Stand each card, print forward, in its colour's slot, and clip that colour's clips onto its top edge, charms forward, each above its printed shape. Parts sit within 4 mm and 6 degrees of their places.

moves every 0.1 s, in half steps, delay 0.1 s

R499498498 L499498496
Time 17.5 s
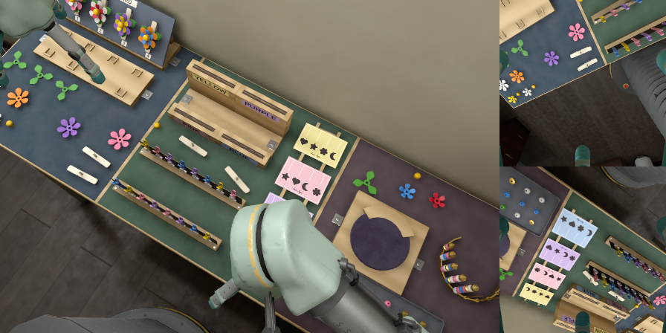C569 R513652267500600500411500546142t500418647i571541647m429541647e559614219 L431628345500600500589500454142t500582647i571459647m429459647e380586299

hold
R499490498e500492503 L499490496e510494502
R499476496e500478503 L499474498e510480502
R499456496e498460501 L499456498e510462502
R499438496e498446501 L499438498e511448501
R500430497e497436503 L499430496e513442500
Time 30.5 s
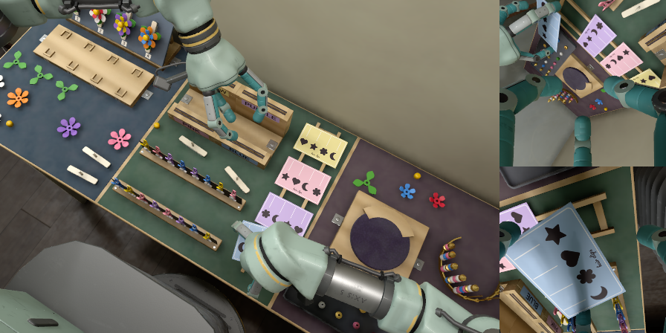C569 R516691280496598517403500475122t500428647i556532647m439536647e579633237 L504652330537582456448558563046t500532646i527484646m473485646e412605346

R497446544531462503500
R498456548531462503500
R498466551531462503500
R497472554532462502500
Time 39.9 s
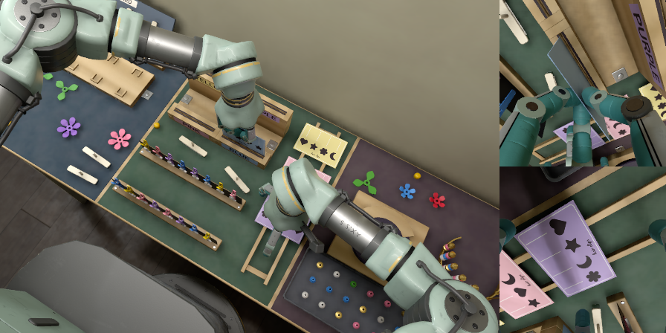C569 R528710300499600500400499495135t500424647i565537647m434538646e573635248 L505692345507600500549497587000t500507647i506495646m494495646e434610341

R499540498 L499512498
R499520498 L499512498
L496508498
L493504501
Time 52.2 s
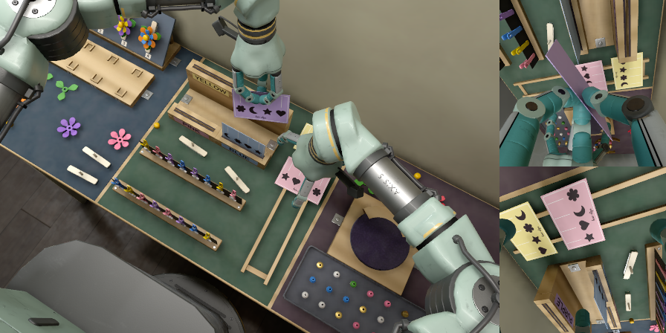C569 R538686322496599514402500478135t500424647i566538647m434538646e572619253 L513662349509598482522516596000t500508646i506495646m494496646e442598337

R500580500485520497500 L510506551526542500500
R499548498492512499500 L512530562520532499500
L512552565513520500500
R499504498 L508568551
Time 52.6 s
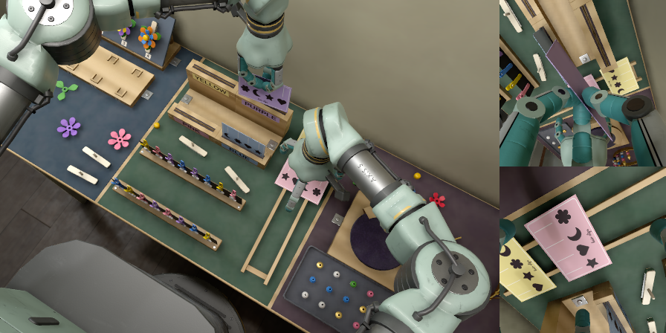C569 R539703323499600500400499494135t500424647i566538647m434538646e567626259 L516663359505600495546502589000t500508646i506495646m494496646e447597334

L504566527
L498546507
L496522498
hold
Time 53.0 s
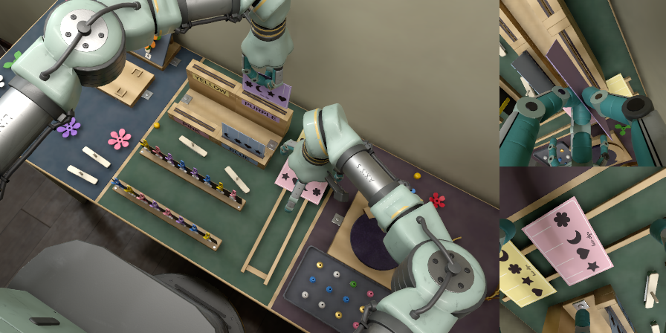C569 R539704323499600500400499495135t500424647i566538647m434538646e566627259 L517674366505600497550500587000t500508646i506495646m494496646e453606332

hold
L496498495
hold
hold
hold
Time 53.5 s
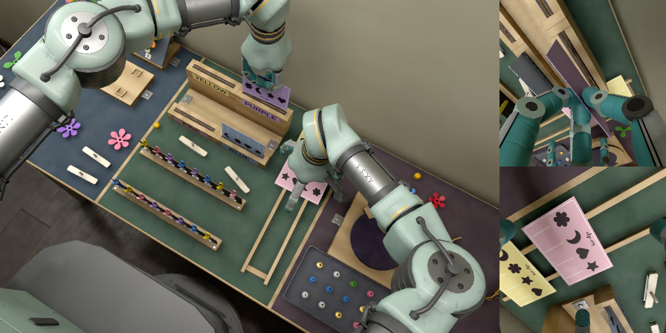C569 R539704323499600500400499495135t500424647i566538647m434538646e566627259 L517675366505600498550500587000t500508646i506495646m494496646e452607332

L493496495
hold
L493496495
hold
hold
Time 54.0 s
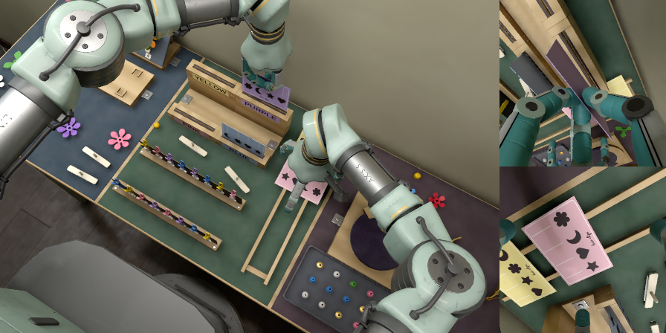C569 R539704323499600500400499495135t500424647i566538647m434538646e566627259 L517675366505600498550500587000t500508646i506495646m494496646e452606333

R499520498 L495500497503502497500
R499542498499500498500 L496502495508504494500
R500562497 L496504495511506491500
R499564498 L496504495511506491500
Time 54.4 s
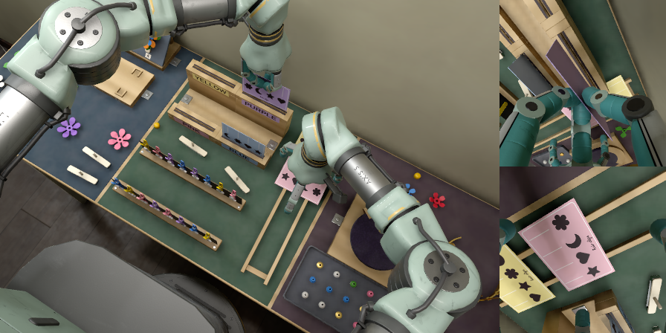C569 R539708323499600500400499495135t500424647i566538647m434538646e566629260 L517675366507600500551497586000t500508646i506495646m494496646e450606333

R499554498 L496506495508504494500
R499538498 L498510494
R499520498 L496512495
L496514495
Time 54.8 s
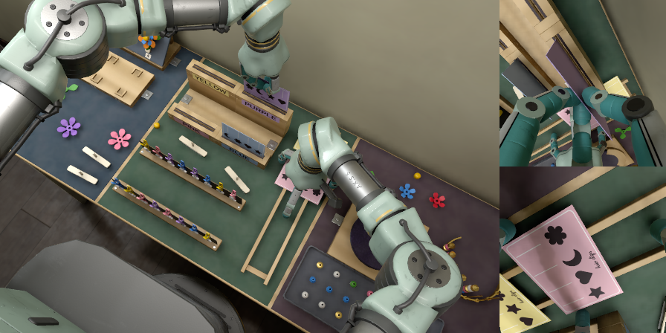C569 R539716323500600499400500495135t500424647i566538647m434538646e563635260 L517677366510599504552492585000t500508646i506495646m494496646e446606336

L496512498
L494508499
R497498497 L493504501
L488500502
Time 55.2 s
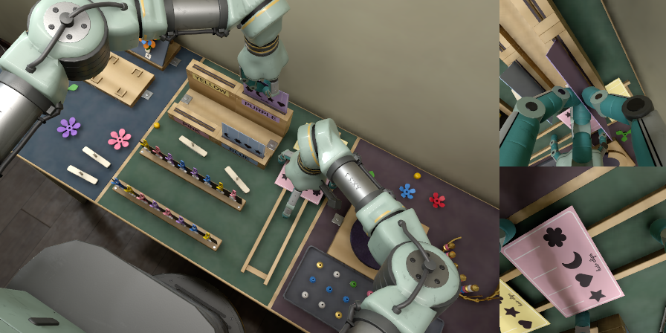C569 R540717323500600500400500495136t500424647i566538647m434538646e563635260 L517679365510599504552492585000t500508646i506495646m494496646e446607336

L490500500501500502500
L494502499503500503500
Rt500501500 L499504496504500505500
L503508495504500505500
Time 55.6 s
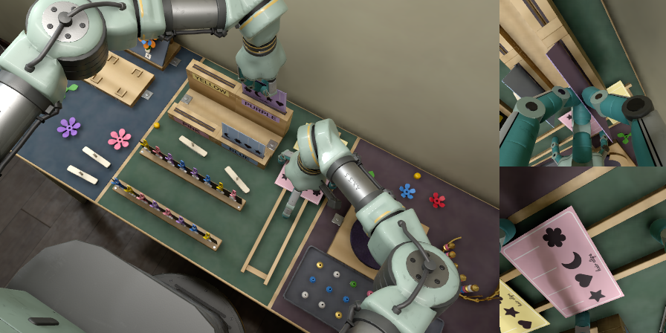C569 R539717323500600500400500495136t500424647i566538647m434538646e563635260 L516680366509599504552491585000t500508646i506495646m494496646e446607336

L502508493504500505500
L502510493504500505500
Rm500500501 L501508494
L501506494
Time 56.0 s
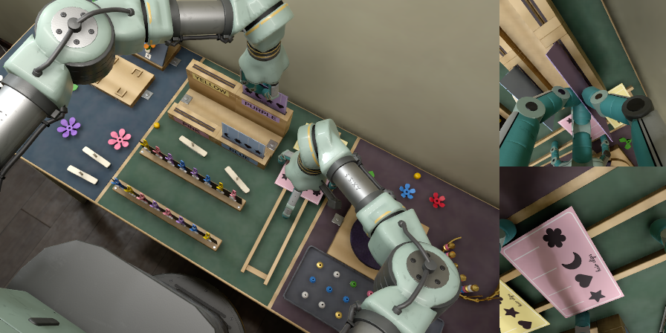C569 R539717323500600500400500495135t500425647i566538647m434538646e563636260 L517682365506600506553491585000t500508646i506495646m494496646e448608335

hold
hold
Rm501500500 L497498497
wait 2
Rt500505500i496498500m504498500 Lt500496498i495504497m505503497
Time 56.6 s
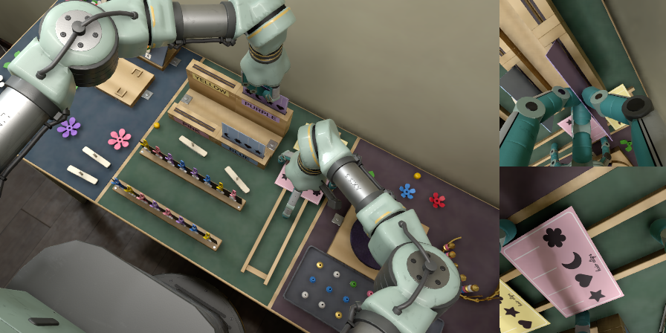C569 R539717323500600500400500495135t500425647i566538647m434538647e563636260 L517683365506600507553491585000t500508646i506495646m494496646e449609334

Lt500501500i499500500m501500500
Rm504498500 Lt500502500i501499500m499499500
Rt500503500i497498499m504497500 Lt500502500i502499500m498499500
Rt500498500i497498499m500500501 Lt500503500i503498500m497498500
R499498498i499499500m501499501 Lt500508500i507496500m493496500
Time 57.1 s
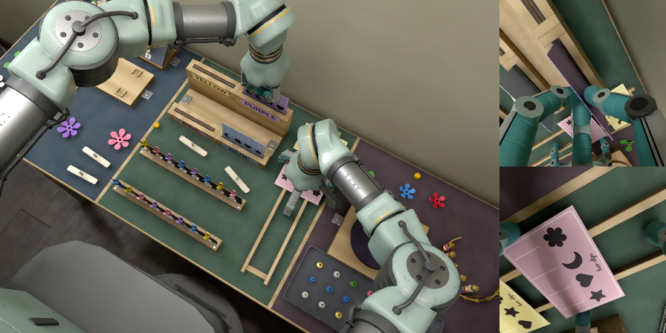C569 R539717323500600500400500495127t500428646i561535647m437537646e563636260 L517683365506600507553491585004t500511647i508494647m493495646e449609334

Rt500503501i497498501m506496501 Lt500515500i514493500m485492501
Rt500505501i496498501m508495501 Lt500519500i518491500m482491501
Lt500514500i514493500
Rt500505501i496498501 Lm492496500
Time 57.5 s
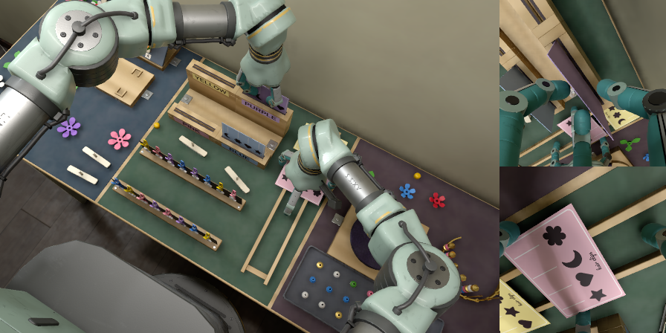C569 R539717323499600500400499495125t500428647i559534647m439536647e563636260 L517683365506600507553491585030t500524647i519488647m481488647e449609334

hold
Ri498499501
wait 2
Rm504494501
hold
R499500498502500499500 L497484497
L497460497
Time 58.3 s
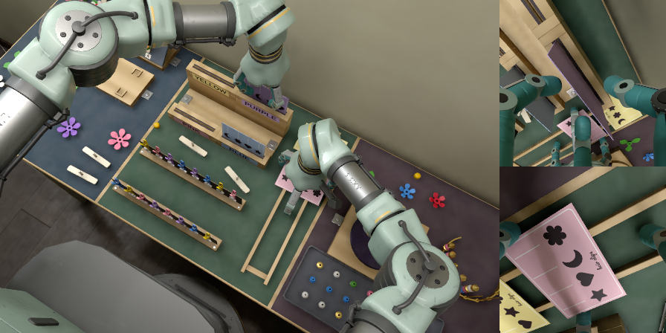C569 R539717323499600499400499495123t500428647i557533647m440536646e563635260 L517683365506600507553491585047t500532647i527484647m473484647e449609334

L495440494496494501500
L491430482490484500500
R499490498 L485436471483472501500
R499472498503498500500 L483450463479464499500
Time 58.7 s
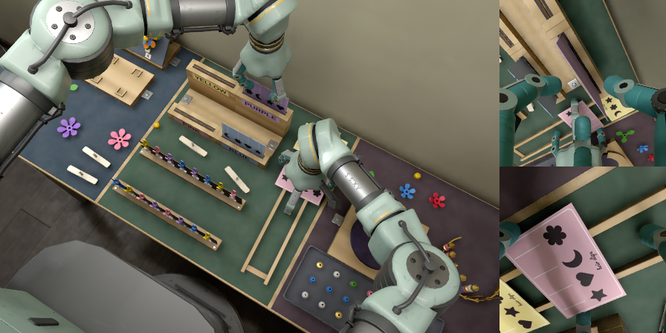C569 R539717323499600499400499495123t500428647i557533647m440536646e563635260 L517674364505600504549494587047t500532647i527484647m473484647e449604334

R499442498507492499500 L480464460476460499500
R499408498514484501500 L480472460475460497500
R497384497521476501500 L479472458473460499500
R493374495525470503500 L479472458473460499500
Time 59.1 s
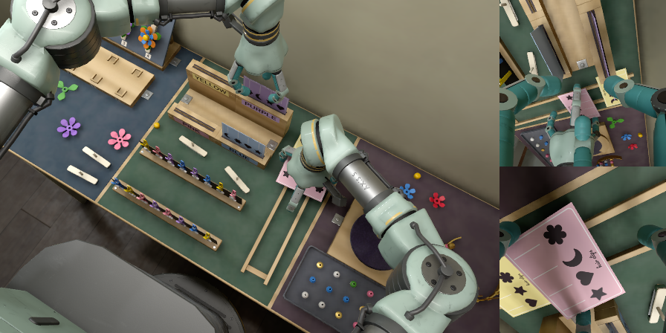C569 R540708323499600504401499490122t500428647i556533648m440536646e566631258 L514668358507599492528506596047t500532647i527484647m473484647e445601336

R487382493528466503500 L479474458474460500500
R481400492530464502500 L479474458474458500500
R475422492531464503500 L479476458474458500500
R471438493531464503500 L479474458473460499500
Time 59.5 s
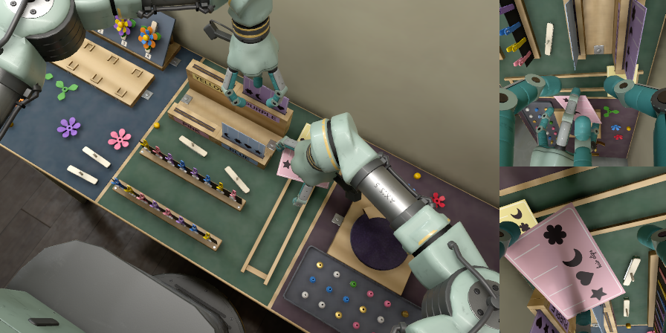C569 R538690322496598520404501471122t500428647i556533648m440536646e573622251 L511664351511597480506520598047t500532647i527484647m473484647e439600338

R467452491531464503500 L480476460475460497500
R464460491531462503500 L480474460475460497500
R461468490531462503500e520508461 L479474458476460499500
R462474492531462503500e515510467 L479474458474460500500
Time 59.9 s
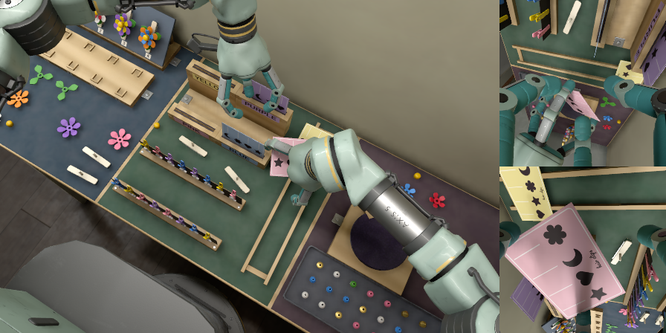C569 R533682322489594533411506455122t500428647i556533648m440536646e578620244 L509661345517594470486532594047t500532647i527484647m473484647e431601341

R461478490531462503500 L479474458474460500500
R461478490531462503500 L479474458473460499500
R460478492531462503500 L479474458475460497500
R461478493531462503500 L479474458475460497500
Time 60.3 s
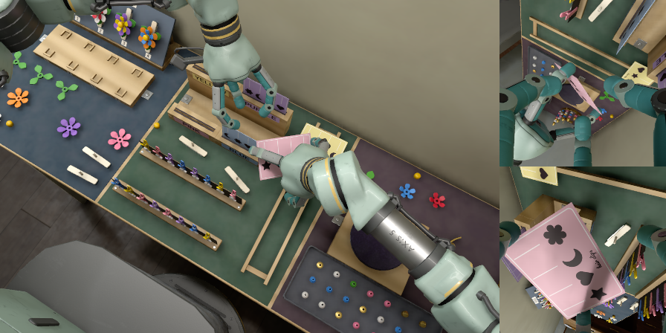C569 R526678321477585547424515436122t500428647i556533648m440536646e581622238 L506656337526588461464546581047t500532647i527484647m473484647e422603344

R460480492532462505500 L481478461476464499500
R462480492532464505500 L485482469480470501500
R461480490532464505500 L490486478487480500500
R462482492531464503500 L494490487492488499500
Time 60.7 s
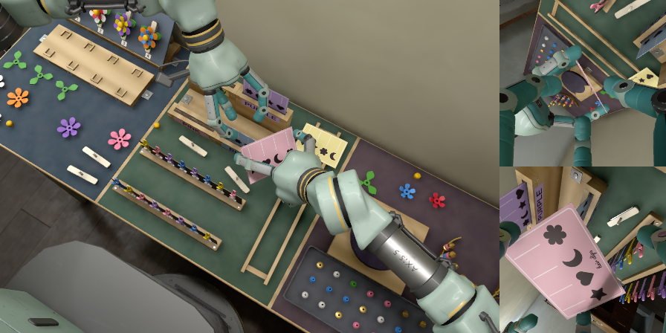C569 R520675320466577554437524426122t500428647i556533648m440536646e583626232 L504653332534583457451555567047t500532647i527484647m473484647e414606346

R465482492528466503500 L497494493
R469486494523472502500
R479488496517480502500
hold
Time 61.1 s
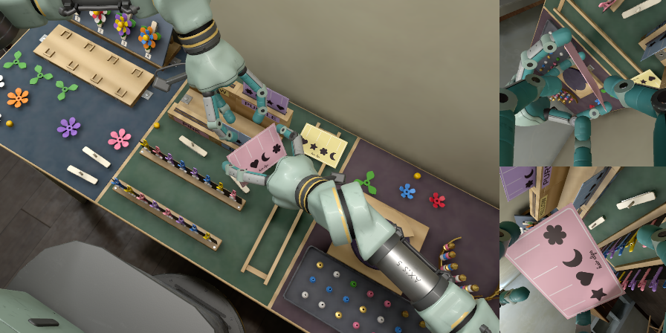C569 R514672319453566558452536420122t500428647i556533648m440536646e583629228 L503652330537582456447558562047t500532647i527484647m473484647e411606346

hold
hold
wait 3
L500498500
hold
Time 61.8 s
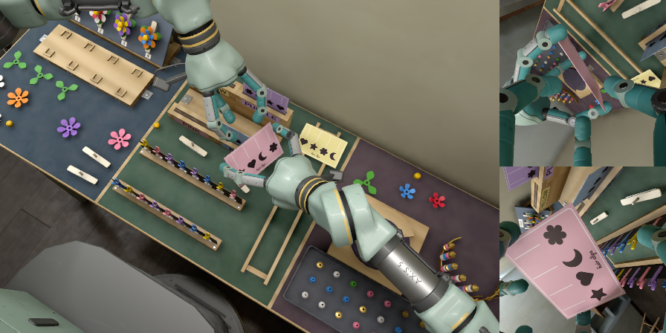C569 R513671319451564559455538420122t500428647i556533648m440536646e583630228 L503652330537582456447558562047t500532647i527484647m473484647e411606346

hold
hold
hold
L504510492499498498500t500494500i496503500m504503500
L509524482497496497500
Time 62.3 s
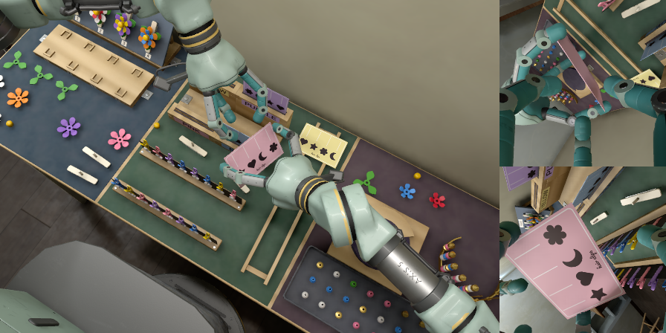C569 R513671319451564559455538420122t500428647i556533648m440536646e583630228 L504652330537582456447558562047t500532647i527484647m473484647e412606346

L515540475497494497500t500494500i496503500m504502500
L519544472497496497500t500494500i495503500m505502500
L518540475t500494500i495502500m505502500
L515534477t500494500i495502500m505503500
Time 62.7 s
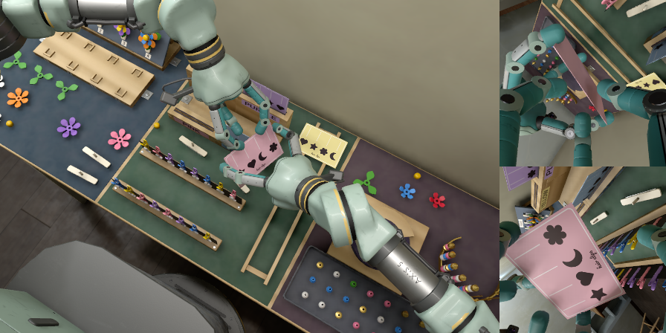C569 R513671319451564559455538420122t500428647i556533648m440536646e583630228 L506658327539580455447560560033t500523647i522488647m478487647e412611346

L510522484t500494500i495503500m505503500
Lt500494500i495503500m505503500
Lt500494500i495503500m505503500
Lt500494500i495503500m505503500
